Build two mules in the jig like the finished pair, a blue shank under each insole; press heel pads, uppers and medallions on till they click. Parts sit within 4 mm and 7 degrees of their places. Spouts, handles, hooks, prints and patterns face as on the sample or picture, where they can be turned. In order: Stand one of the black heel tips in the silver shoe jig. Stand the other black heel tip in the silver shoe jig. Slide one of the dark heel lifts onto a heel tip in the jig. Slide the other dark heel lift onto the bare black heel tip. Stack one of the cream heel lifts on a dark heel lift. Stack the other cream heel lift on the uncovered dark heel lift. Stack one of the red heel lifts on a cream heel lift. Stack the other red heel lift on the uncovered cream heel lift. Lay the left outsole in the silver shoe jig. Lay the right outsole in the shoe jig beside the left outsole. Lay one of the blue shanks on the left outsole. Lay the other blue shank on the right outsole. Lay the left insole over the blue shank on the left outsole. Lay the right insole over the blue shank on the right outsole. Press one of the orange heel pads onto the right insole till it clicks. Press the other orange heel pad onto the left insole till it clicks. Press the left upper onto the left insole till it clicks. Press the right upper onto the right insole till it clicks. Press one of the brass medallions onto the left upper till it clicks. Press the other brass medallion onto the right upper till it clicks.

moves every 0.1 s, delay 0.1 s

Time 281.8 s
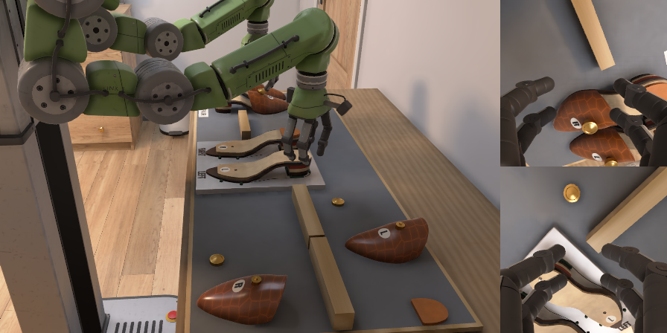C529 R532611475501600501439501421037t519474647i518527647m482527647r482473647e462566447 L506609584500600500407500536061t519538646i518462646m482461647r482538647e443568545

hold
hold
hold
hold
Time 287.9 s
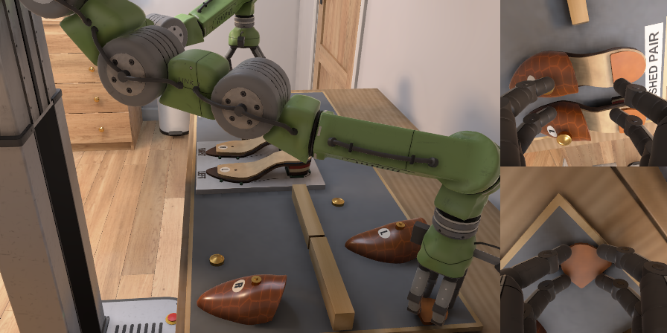C529 R574634389500600500440500420025t519480645i518522646m482520646r482477646e501556411 L496609606500600500401500513061t519538646i518462646m482461647r482538647e445566551

R486477532
R480469547500501500500
R476464556
R475467560
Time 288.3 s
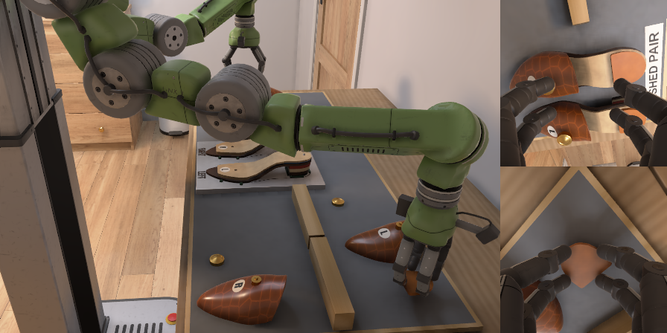C529 R569625401501600500439500421025t519480645i518522646m482520646r482477646e493561418 L496609605500600500401500513061t519538646i518462646m482461647r482538647e445566551

R475474561
R475485561
R475493561e480501524 Le501501500
R475497561501501502500
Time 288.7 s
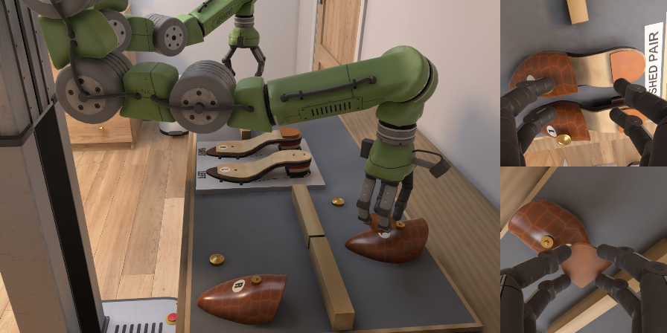C529 R560615423501600500439500421025t519480645i518522646m482520646r482477646e482563430 L496609606500600500401500513061t519538646i518462646m482461647r482538647e445566551

R475498561
R474500560
R475500560
R475500560
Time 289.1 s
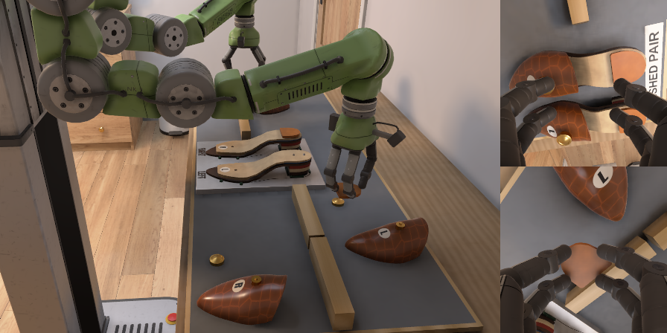C529 R549614451500600500438500421025t519480645i518522646m482520646r482477646e473564439 L496609606500600500401500513061t519538646i518462646m482461647r482538647e445567551

R475499560
R475499559501501500500
R476500558
R478502553
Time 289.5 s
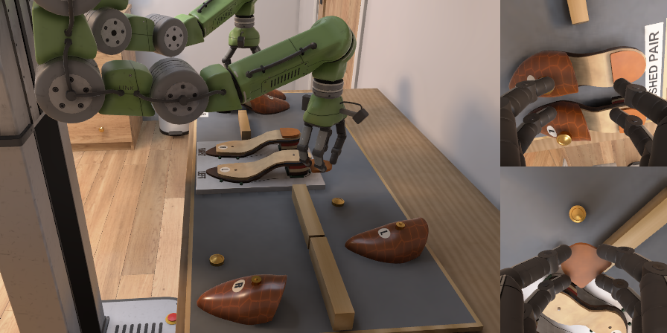C529 R538614476500600500438500422025t519480645i518522646m482520646r482477646e468566447 L496609606500600500401500513061t519538646i518462646m482461647r482538647e445567551

R481503545
R486504530
R493504515
R497503505
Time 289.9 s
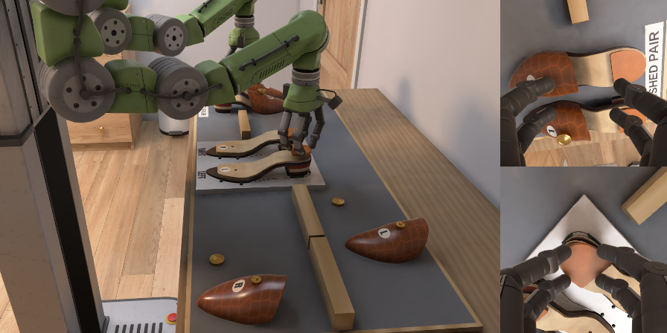C529 R530615495500600500438500422025t519480645i518522646m482520646r482477646e467568454 L496609606500600500401500513061t519538646i518462646m482461647r482538647e445567551

hold
R499499499
hold
hold
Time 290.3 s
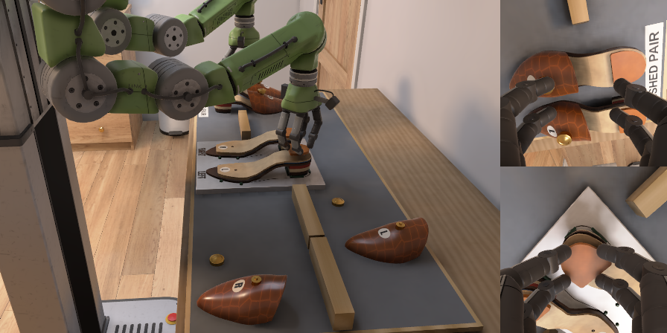C529 R530616497500600500437500422025t519480645i518522646m482520646r482477646e467568454 L496609606500600500401500513061t519538646i518462646m482461647r482538647e445567551

hold
R499499498
hold
hold
hold
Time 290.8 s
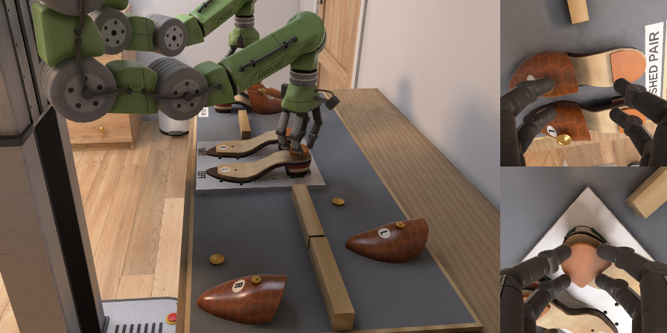C529 R530616497500600501437500422025t519480645i518522646m482520646r482477646e467568454 L496609606500600500401500513061t519538646i518462646m482461647r482538647e445567551

R500502498501501500500
R500504498
R500506498
R499505498
R499503499
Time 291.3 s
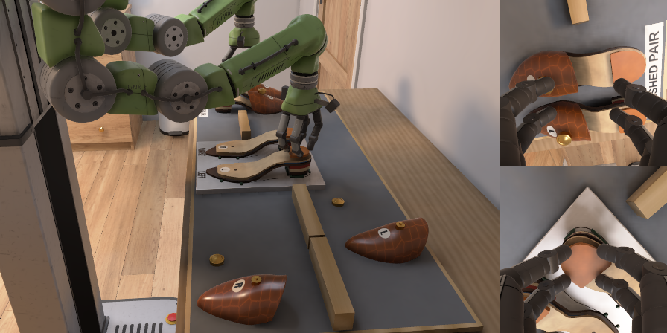C529 R530618496500600501437501422025t519480645i518522646m482520646r482477646e467569454 L496609606500600500401500513061t519538646i518462646m482462647r482538647e445567551

hold
R499500499
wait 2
R499502499
R499505499
R499508499
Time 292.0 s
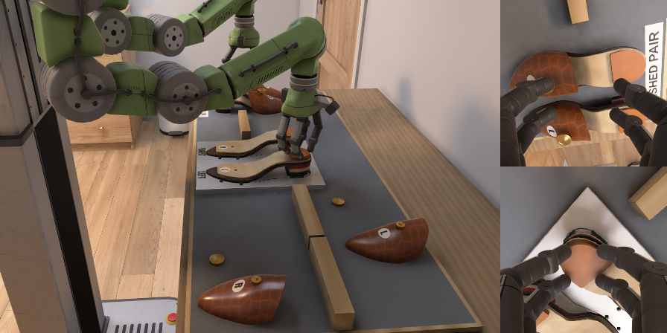C529 R530619496500600501437501423025t519480645i518522646m482520646r482477646e467570454 L496609606500600500401500513061t519538646i518462646m482461647r482538647e445567551

R499511499
R499514498
R499516498
R498516498
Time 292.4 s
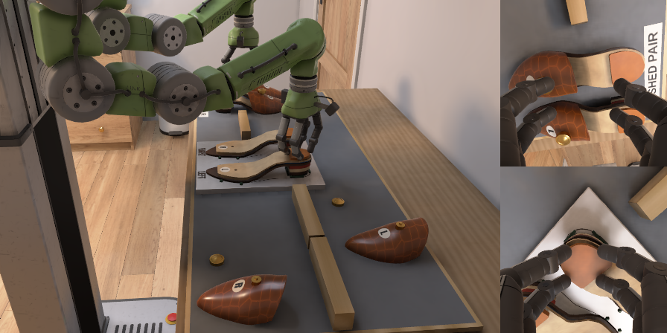C529 R530619497501600502437502423025t519481644i518522645m482521645r482477646e467570454 L496609606500600500401500513061t519538646i518462646m482461647r482538647e445567552

R498517498
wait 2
R498511498
R498506498
R498502498
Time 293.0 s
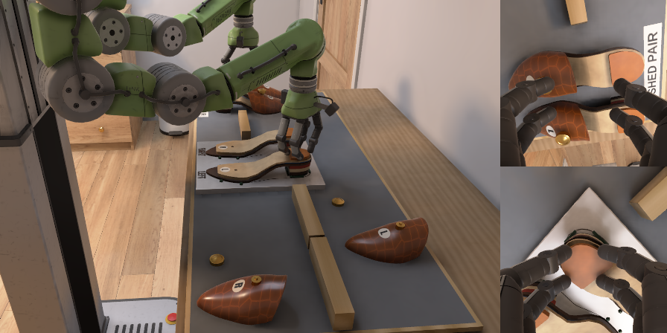C529 R530619497501600502437502422025t519481644i518522645m482521645r482477645e467570454 L496609606500600500401500513061t519538646i518462646m482461647r482538647e445567552

R498498498
R498497498
R498496498
hold
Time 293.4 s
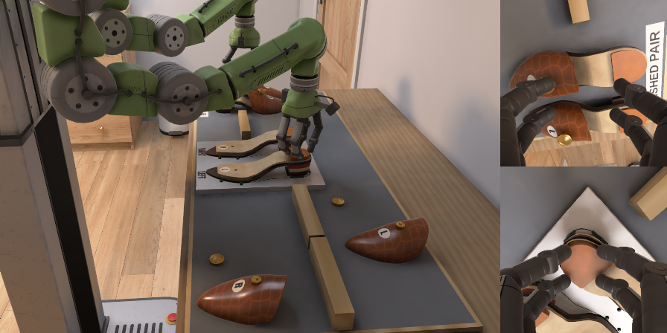C529 R530619496500600501437501422025t519480645i518522645m482520645r482477646e467570453 L496609606500600500401500513061t519538646i518462646m482461647r482538647e445567552

Ri500490497
hold
hold
R499500500t499504500i500491498m500492498r500511497
R499501499t499500500i500497499m500498499r500506498
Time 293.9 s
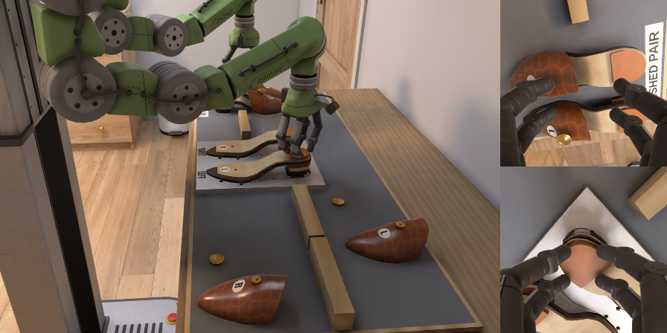C529 R530618496500600501437501423025t519480645i518521645m482520645r482477646e467570453 L496609606500600500401500513061t519538646i518462646m482461647r482538647e445567551

R499501499t499495501i500503501m500504501r500499500
Rt500493501i500505501m500506501r500497500
Rt500493502i500506501m500507501r500496501
R499499499t500496501r500496501
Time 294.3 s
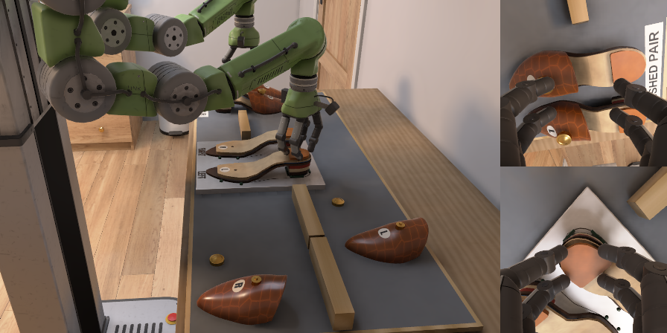C529 R530619496500600501437501423033t518475646i518524646m482524646r482476646e467570453 L496609606500600500401500513061t519538646i518462646m482461647r482538647e445567551

R500495499t500493500i500508500m500508500r500492500
R500489498500501500500t500489500i500512500m500512500r500488500
R502483494500505500500t500484500i500516500m500516500r500484500
R505481488500511500500t500483500i500518500m500518500r500482500
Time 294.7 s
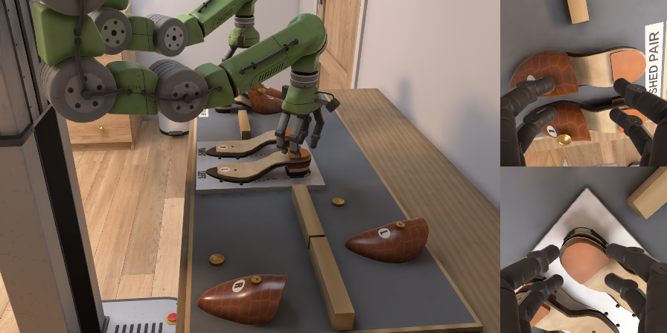C529 R530617496500600501436501423047t518468647i518531647m482532647r482468647e467569454 L496609606500600500401500513061t519538646i518462646m482461647r482538647e445567551

R511486476500523500500t500484500i500517500m500517500r500483500
R517494465500534500500
R522499457500541500500
R524500454499545500500
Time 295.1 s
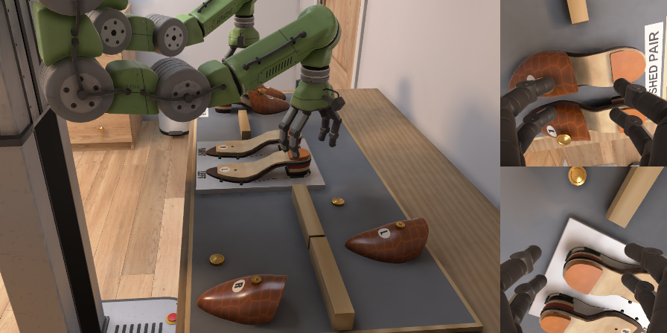C529 R536611485500600502412501452088t518448647i518552647m482552647r482448647e469567451 L496609606500600500401500513061t519538646i518462646m482461647r482538647e445567551

R525500453499546500500
R525499452499546500500
R524500453500546500500
R524501452500546500500
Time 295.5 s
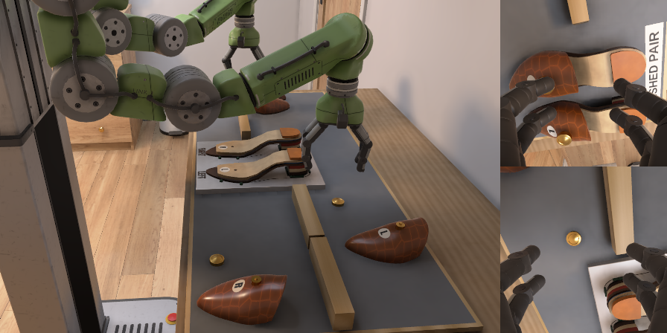C529 R547612466500600501401500516090t518447647i518553647m482553647r482447647e474569445 L496609606500600500401500513061t519538646i518462646m482461647r482538647e445567551

R524504452499546500500
R525506452499547500500
R525507453499547500500
R524507454500545500500
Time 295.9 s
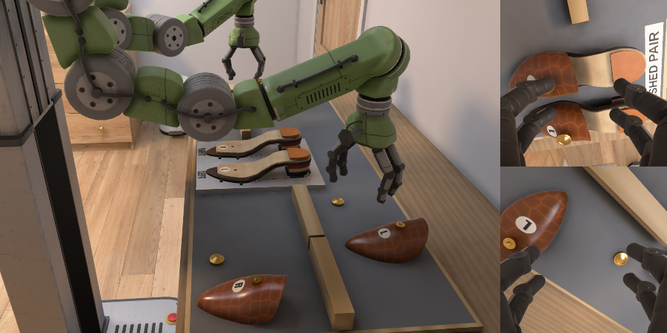C529 R556613449500600500427500569090t518447647i518553647m482553647r482447647e483571439 L496609606500600500401500513061t519538646i518462646m482462647r482538647e445567551

R521508458500541500500
R517507464499535499500
R511504476499524499500
R506501487500513499500
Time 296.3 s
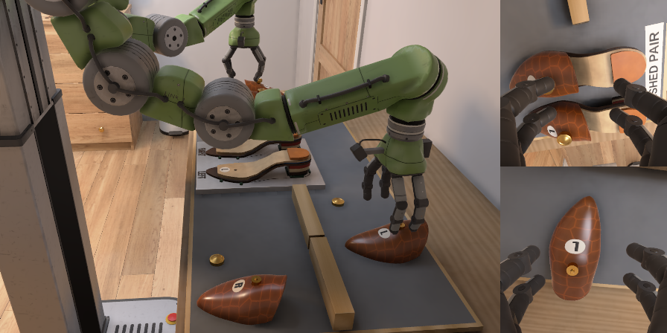C529 R567617430499600500483500598090t518447647i518553647m482553647r482447647e491570432 L496609606500600500401500513061t519538646i518462646m482461647r482538647e445567551

R501499495500505499500
R499499499
hold
hold
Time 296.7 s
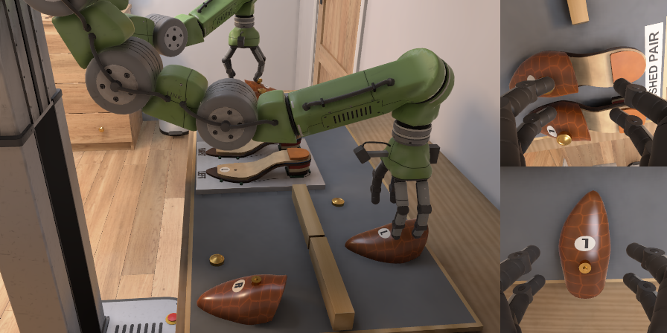C529 R568617428500600500490500600090t518447647i518553647m482553647r482447647e492570430 L496609606500600500401500513061t519538646i518462646m482461647r482538647e445567551

R499500500
hold
hold
R498500500
hold
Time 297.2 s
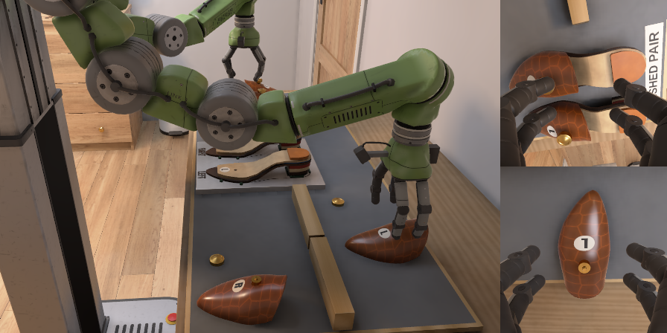C529 R568617429500600500490500599090t518447647i518553647m482553647r482447647e492570430 L496609606500600500401500513061t519538646i518462646m482461647r482538647e445567551

R499499500
hold
hold
R499509500
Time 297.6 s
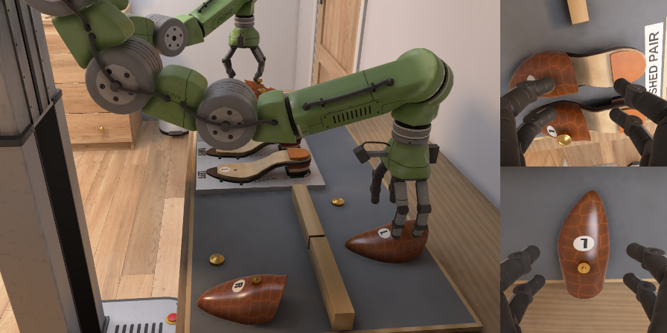C529 R568617429500600500490500599090t518447647i518553647m482553647r482447647e492570431 L496609606500600500401500513061t519538646i518462646m482461647r482538647e445567551

R499518500
R499522499
R500521499500500500500
R499521499
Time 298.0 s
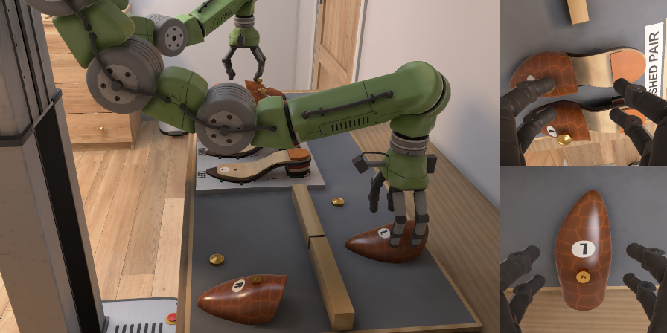C529 R568622429500600500490500599090t518447647i518553647m482553647r482447647e491573431 L496609606500600500401500513061t519538646i518462646m482461647r482538647e445567551

R499521500
R498517500
R499512500t500504500i500498500m500497500r500502500
R499507500t500510500i500492500m500492500r500508500
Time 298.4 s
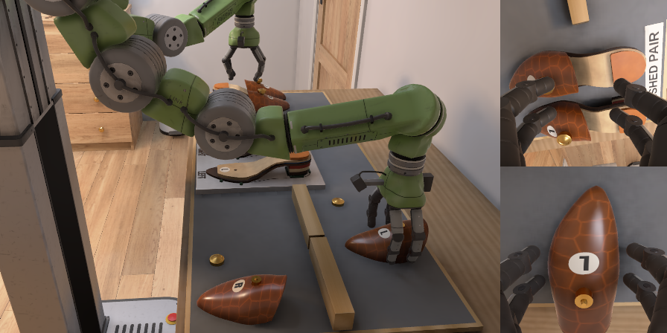C529 R568632429499600500490500599090t518447647i518553647m482553647r482447647e491575431 L496609606500600500401500513061t519538646i518462646m482461647r482538647e445567551

R499505499t500513500i500488500m500488500r500511500
Rt500509500i500488500m500488500r500511500
Rt500494500i500499500m500499500r500501500
Rt500500499i500491500m500490500r500510500
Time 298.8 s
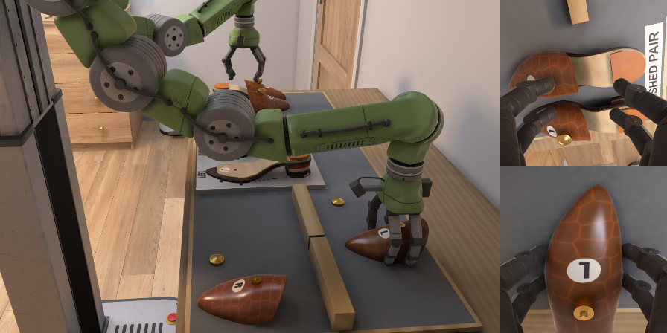C529 R568634429500600500490500599074t518456647i518546647m482546647r482453647e491575431 L496609606500600500401500513061t519538646i518462646m482461647r482538647e445567551

Rt500508499i500482498m500481498r500519498
Rt500515499i500474497m500474497r500527497
Ri500476497
Ri500477497
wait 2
R497496501
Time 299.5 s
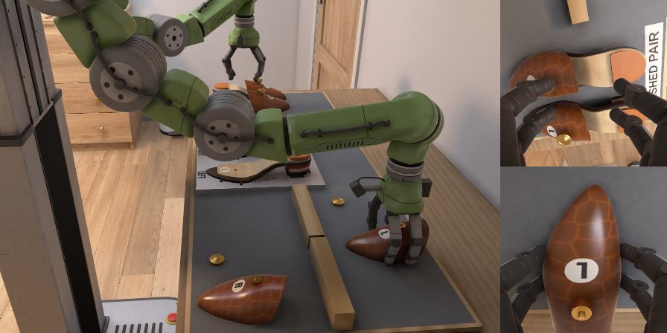C529 R568634429500600500490500599072t519455647i518543647m482544647r482453647e491575431 L496609606500600500401500513061t519538646i518462646m482461647r482538647e445567551

R495489504
R487476511
R476466520
R465463531
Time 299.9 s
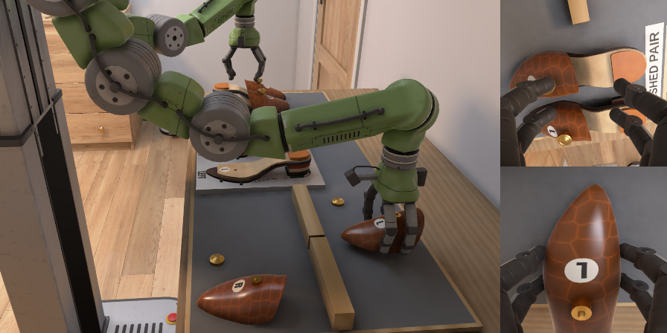C529 R566630431500600500490500599072t519455647i518543647m482544647r482453647e489576431 L496609606500600500401500513061t519538646i518462646m482461647r482538647e445567551

R458468538
R454481542
R453491543
R454498542500500502500
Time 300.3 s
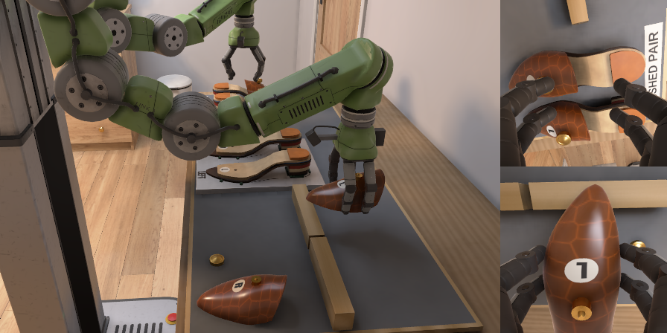C529 R547617447501600500490500599072t519455647i518543647m482544647r482453647e476579437 L496609606500600500401500513061t519538646i518462646m482461647r482538647e445567551

R454500541 L500499499
R453500542
R453500542
R453500542500501501500
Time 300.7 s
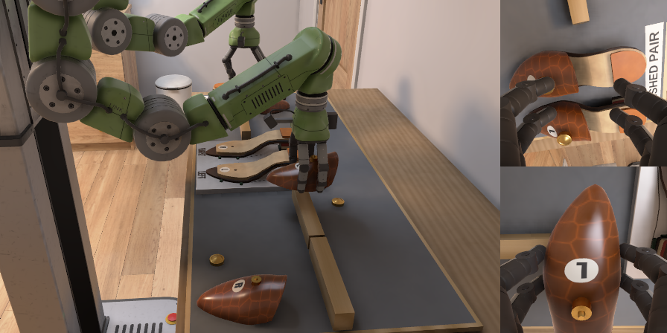C529 R531617462500600499490501599072t519455647i518543647m482544647r482453647e462581441 L496609606500600500401500513061t519538646i518462646m482461647r482538647e445567552

R453500542
R453503542
R454507541
R458514536
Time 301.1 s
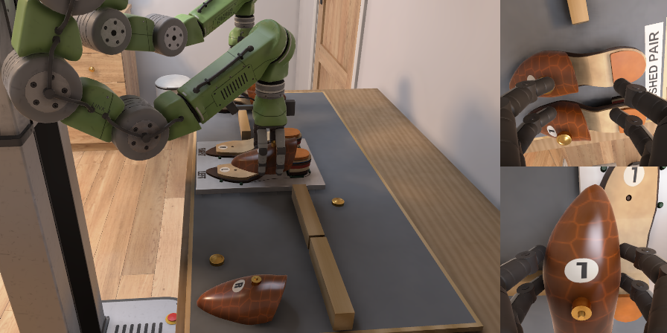C529 R509618482500600499491501600072t519455647i518543647m482544647r482453647e450582442 L496609606500600500401500513061t519538646i518462646m482461647r482538647e445567552

R464519530
R476518520
R487512511501500501500
R495506504
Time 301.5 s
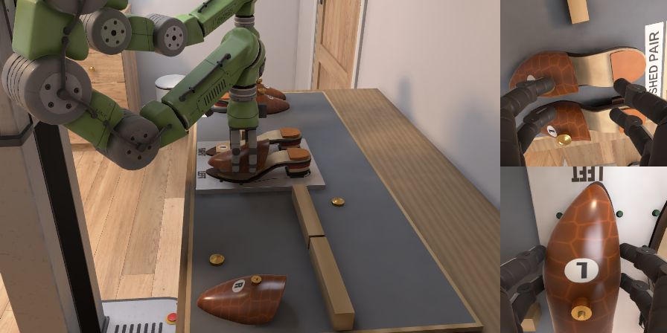C529 R497624493500600499491501600072t519455647i518543647m482544647r482453647e445588443 L496609606500600500401500513061t519538646i518462646m482461647r482538647e445567552

hold
hold
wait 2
R498501498
R498504498
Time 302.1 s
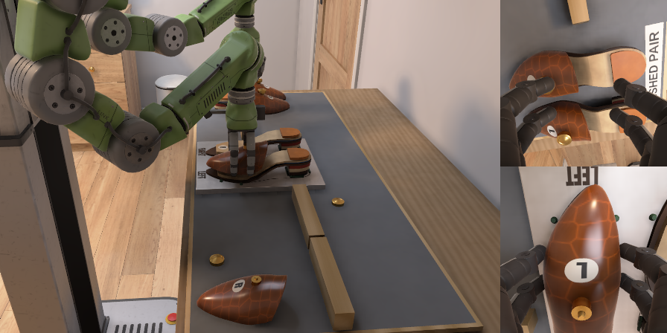C529 R496625494499600499491501600072t519455647i518543647m482544647r482453647e445589443 L496609606500600500401500513061t519538646i518462646m482461647r482538647e445567552

R498505498
R499504499e499500499
R499506499e499499499
R499507500e499500499
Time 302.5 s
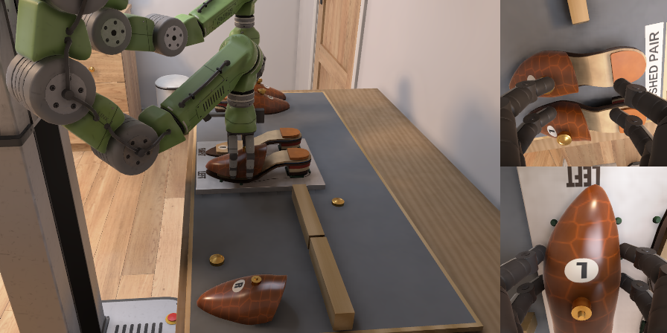C529 R496627493499600499491501600072t519455647i518543647m482544647r482453647e445590442 L496609606500600500401500513061t519538646i518462646m482461647r482538647e445566552

R499505499
hold
hold
hold
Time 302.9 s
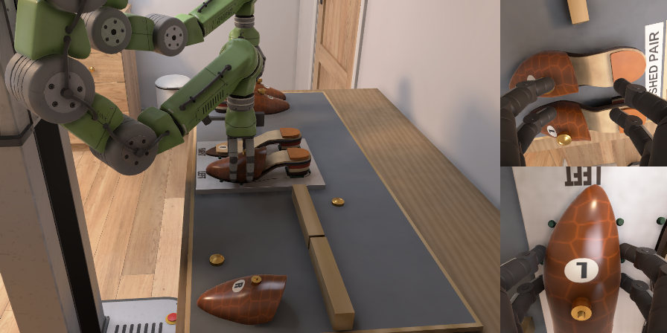C529 R496629493499600499491500600072t519455647i518543647m482544647r482453647e444590442 L496609606500600500401500513061t519538646i518462646m482461647r482538647e445566552

R499503499t500525496i500461490m500460490r500544490
R499505499t500541488i500442476m500441475r500563475
R499508499500500499500t500544486i500440472m500439472r500566471
R499512499i500440472m500439472
R499514499i500440472r500565472
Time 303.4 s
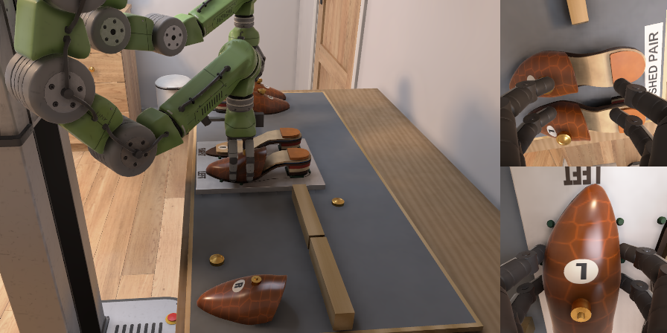C529 R496630493501600500491500600069t520456646i518542646m482543646r482453646e444591442 L496609606500600500401500513061t519538646i518462646m482461647r482538647e445566552

R499516499500500500500
R499517498
R499518498
hold
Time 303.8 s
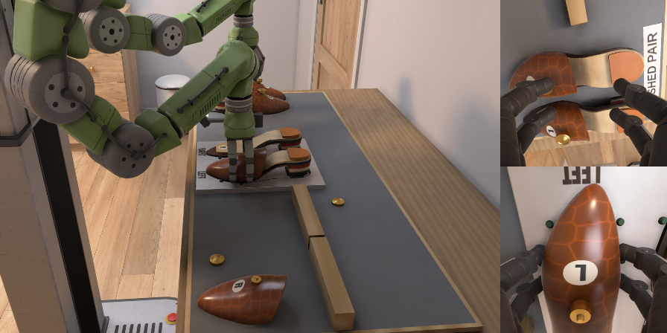C529 R496630494502600500491500600069t520455646i518541645m482542646r482452646e444591442 L495609605500600500401500513061t519538646i518462646m482461647r482538647e445566551

hold
R499512498
R499506498499500502500
R499503498
R499499498500500502500
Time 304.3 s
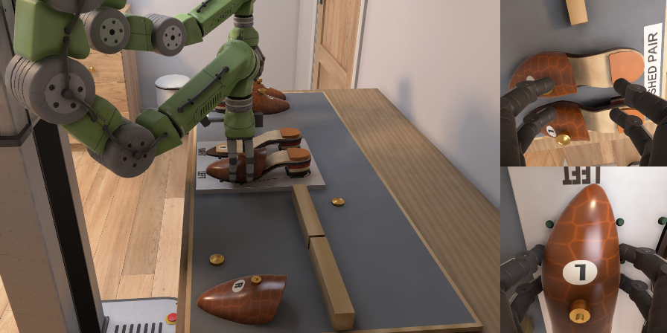C529 R496630494501600499491501600069t520455646i518541645m482542646r482452646e444591442 L496609606500600500401500513061t519538646i518462646m482461647r482538647e445567552

R499497498
R499496498
hold
hold
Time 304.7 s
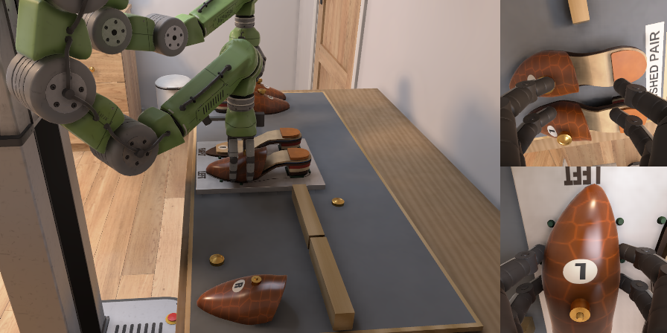C529 R496629493499600499491501600069t520456646i518541646m482542646r482453646e444590442 L496609606500600500401500513061t519538646i518462646m482461647r482538647e445566552

hold
hold
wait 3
R500498499
hold
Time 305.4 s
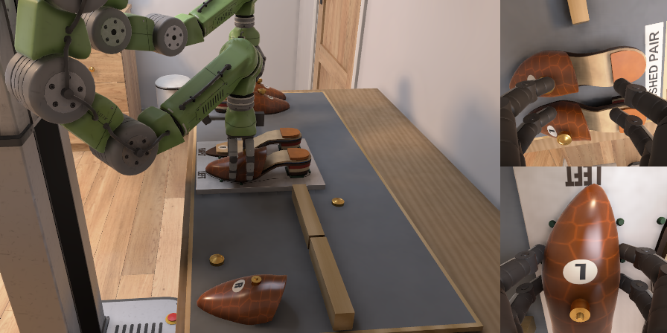C529 R496629493499600499491501600069t520456646i518541646m482542646r482452646e444590442 L496609606500600500401500513061t519538646i518462646m482461647r482538647e445566552

hold
hold
R499501499t499523496i500466492m500466492r500538493
R499503499t500500499i500500501m500500501r500500501
Rt500499500i500501500m500501500r500499500
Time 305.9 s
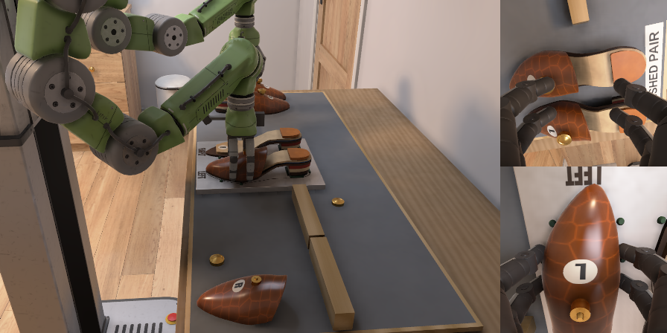C529 R496629493499600499491501600070t520455646i518542646m482543646r482452646e444590442 L496609606500600500401500513061t519538646i518462646m482461647r482538647e445566552

Rt500498500i500501500m500501500r500499500
Ri500501500m500501500r500499500
Rt500498500i500501500m500501500r500498500
Rt500494500i500509500m500508500r500493500
Rt499494501m500508500r500494500
R499496499t499497501i500506500m500506500r500497500
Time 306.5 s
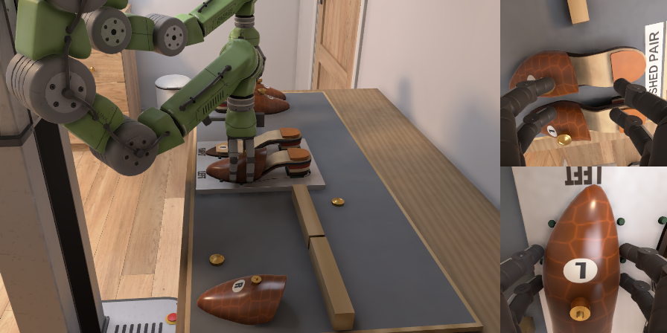C529 R496630493499600499491501600079t520451646i518546646m482547646r482448647e444590442 L496609606500600500401500513061t519538646i518462646m482461647r482538647e445566552

R499490499m500502500r500502500
R499479499r500504500
R499469499
R499463499
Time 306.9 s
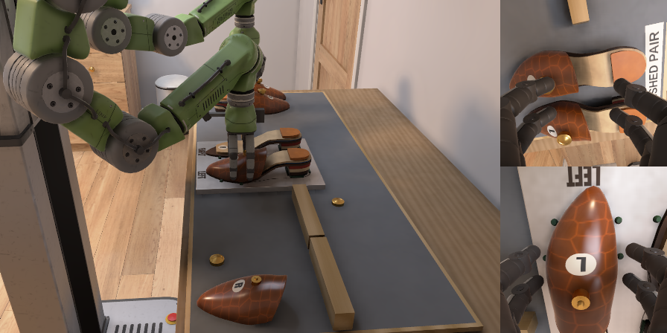C529 R496625493499600499491501600088t519448646i518552646m482552646r482446647e445588442 L496609606500600500401500513061t519538646i518462646m482461647r482538647e445566552

R499465499
R499474499
R500484499
R500493499
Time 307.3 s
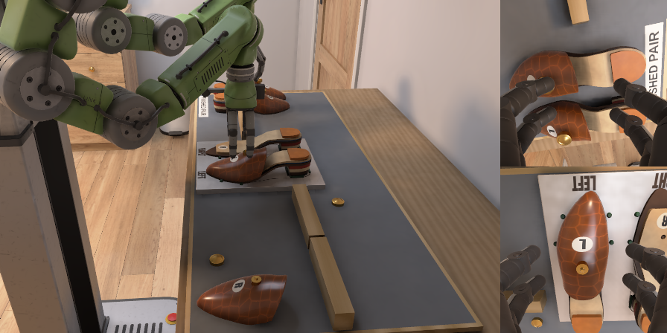C529 R496612493499600499491501600088t519448647i518552646m482552646r482448647e445577443 L496609606500600500401500513061t519538646i518462646m482462647r482538647e445566552

Re499486499
hold
hold
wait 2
R499499499 B496507500
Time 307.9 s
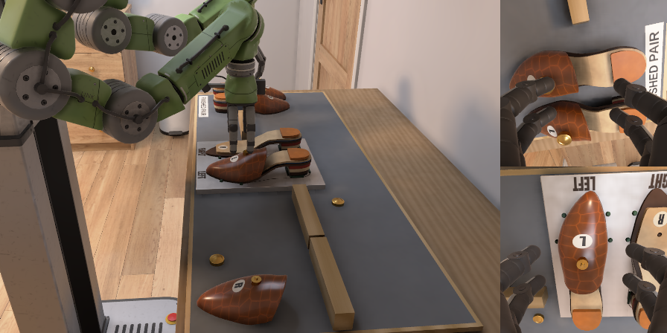C529 R496610493499600499491501600088t519448647i518552646m482552646r482448647e445575443 L496609606500600500401500513061t519538646i518462646m482461647r482538647e445566552

B489518500
B481531499
B474542499
B470550500
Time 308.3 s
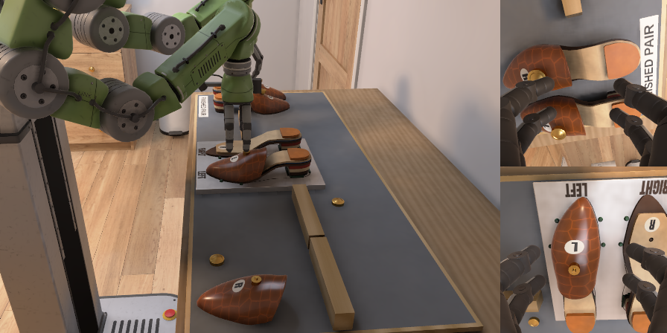C529 R494611496499600500491500600088t519448647i518552646m482552646r482448647e440575449 L494609608500600501401500513061t519538646i518462646m482461647r482538647e440566557

B468553500
B469551500
B471546499
B476539500
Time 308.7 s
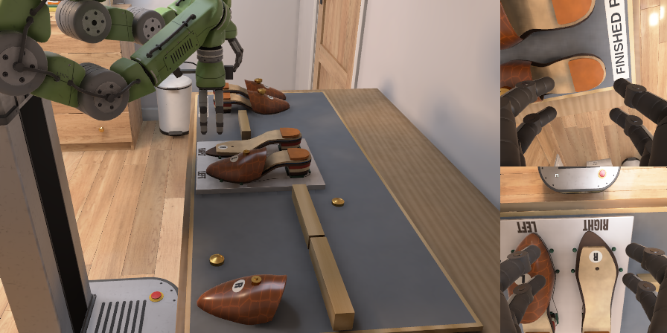C529 R476610520499600499491501600088t519448647i518552646m482552646r482448647e426575469 L476609632500600500401501513061t519538646i518462646m482461647r482538647e426566577

B483528500
B492514500
hold
hold
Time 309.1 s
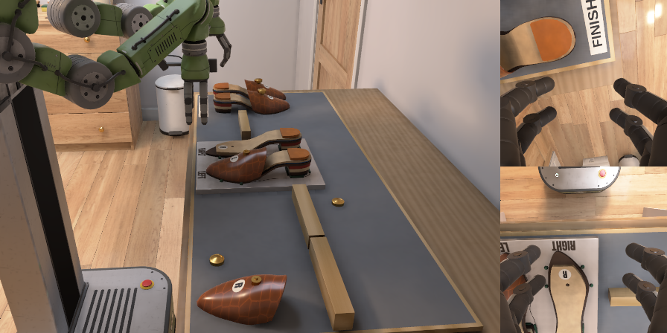C529 R467610531500600499491501600088t519448647i518552646m482552646r482448647e417575480 L468609644501600500401501514061t519538646i518462646m482461647r482538647e417566589

hold
hold
hold
hold
